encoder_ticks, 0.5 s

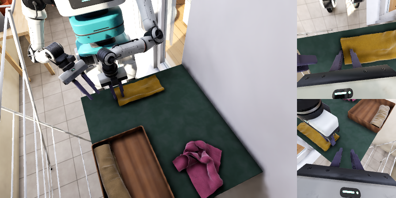R joints -4 24 -14 137 28 -84 4, 414 -143 69, 54 35 -77, 50 -87 -5, 33. L joints 49 2 -64 87 42 -105 -113, 427 -27 14, 7 2 -100, 0 100 2, 30. Torso joints 379. Base. Camera 1019 -74 784, -54 19 -82, 38 93 -3
2007,2325,1891,3602,2363,1095,2091,33,2603,2073,1317,3038,2521,852,767,30,379,0,0,2048

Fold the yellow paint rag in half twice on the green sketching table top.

2007,2325,1891,3602,2364,1095,2091,33,2597,2091,1322,3055,2523,853,768,21,378,0,0,2048
